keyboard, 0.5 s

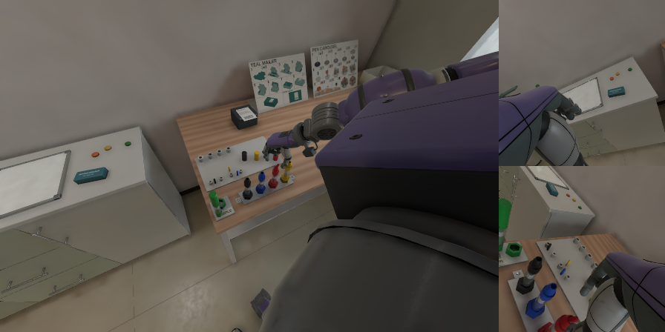R 89 434 383, 0 100 0, -84 0 54, 29, tips 15 17 125, 15 77 126, 6 43 74, -10 40 66. L -468 133 18, 0 100 0, 71 0 -71, 96, tips 15 12 123, 21 -106 124, 4 -106 125, -13 -107 122. Base. Head -45 50. Camera 578, 0 77 64, 100 0 0

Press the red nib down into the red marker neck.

R> a11 f6 w9 x1
